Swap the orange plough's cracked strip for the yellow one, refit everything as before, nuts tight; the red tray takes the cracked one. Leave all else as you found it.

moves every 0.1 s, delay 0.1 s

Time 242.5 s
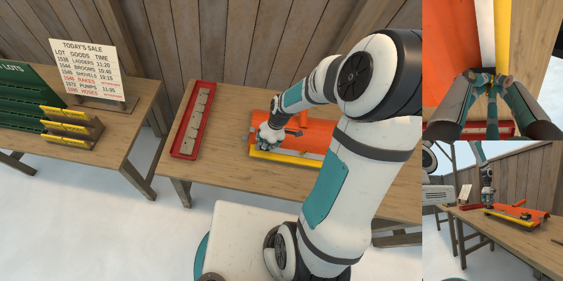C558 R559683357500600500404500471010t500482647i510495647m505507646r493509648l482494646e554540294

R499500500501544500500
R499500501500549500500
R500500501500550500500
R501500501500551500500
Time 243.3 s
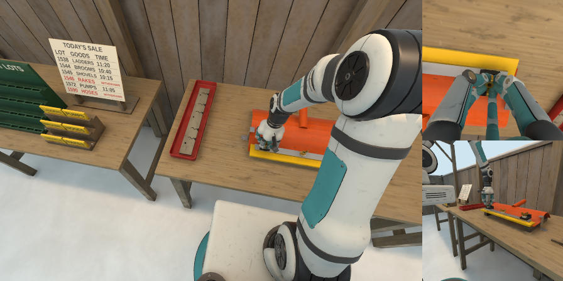C558 R558683359500600500455500589010t500482647i510495647m505507646r493509648l482494646e554541296

R503500501500552500500
R503500500500552500500
R504500499500552500500
R504500499500552500500i480508486m488485487r512483487
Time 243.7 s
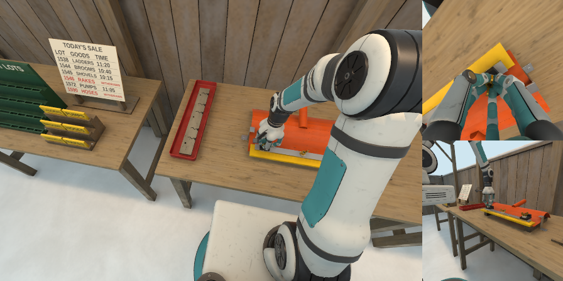C558 R559683360500600500532500595009t500482647i510495648m505507646r493509648l482494646e554541296

R504500498500552500500
R504500498500552500500
R504499497500552500500
R503499497500552500500
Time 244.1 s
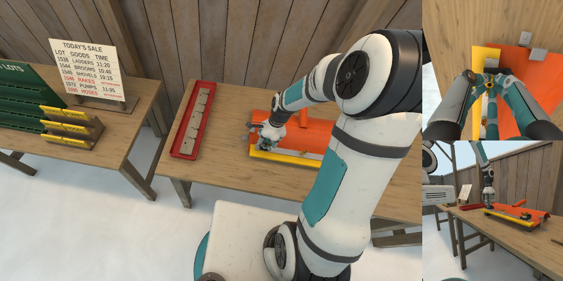C558 R560683360500600500590500544009t500482647i510496647m505507646r493509647l482494646e554541296

R503500496500552500500
R503499496500552500500
R502499496500552500500
R501499496500552500500
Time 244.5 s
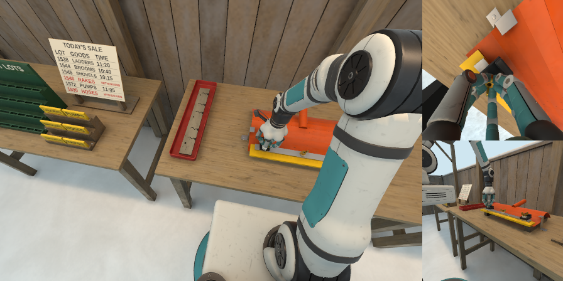C558 R561683359500600500591500458009t500482647i510496647m505506646r493509647l482494646e555541295

R501499496500552500500
R500499496500551500500
R500499496500551500500m490486488r512484488
R499499496500548500500t500510494i485506490m492489491r509488491l515501492
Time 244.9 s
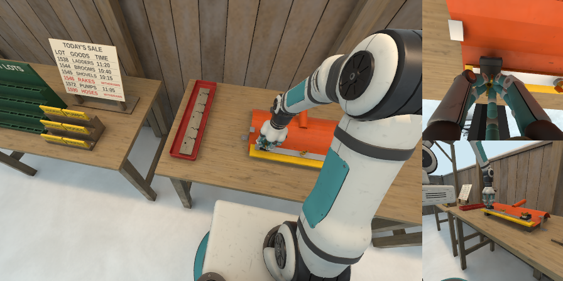C558 R561683358500600500543500410009t500482647i510495647m505506646r493508647l482494646e555540295

R500499497500530500500t500504498i495502497m497496497r503496497l505501498
R501499498500511500500t500499500i501500500m500501500r499500500l499500500
Rr500501500
R501500499m500501500r499500500
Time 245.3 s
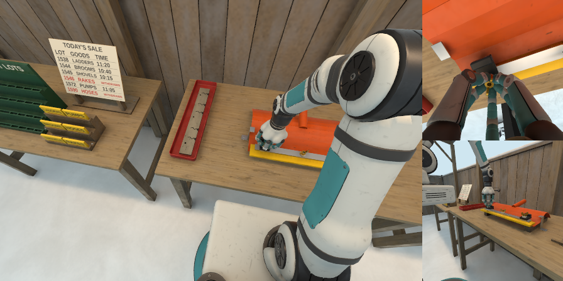C558 R561683358500600500508500400013t500479647i512495648m506508647r492510648l480494647e554540295

Rt500500499i500500499r499501500l500499500
Rt500498499i502500499m501502499r498502499l498499499
Rt500493499i507498499m505507499r495507499l493497499
Rt500489499i513497499m509512500r491513498l489496499
Rt500489500i515496500m511515501r491514499l488496500
Rt500490500i515496500m510514501r492512500l489497501
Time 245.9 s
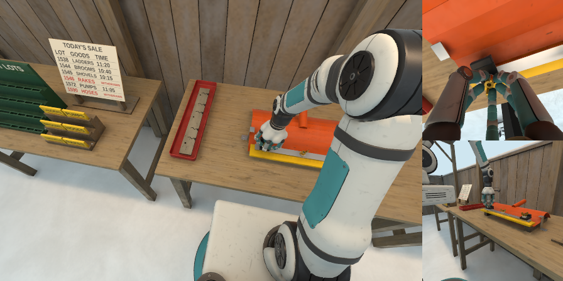C558 R561683358500600500508500400025t500473646i517493647m509513646r488515646l475492646e554540295

Rt500490501i513496501m509512501r493510501l490497501
Rt500490500i512496500m508511500r494509500l489497500
Rt500489500i512497500m508511500r494509500l489496500
Rt500493500r495507500
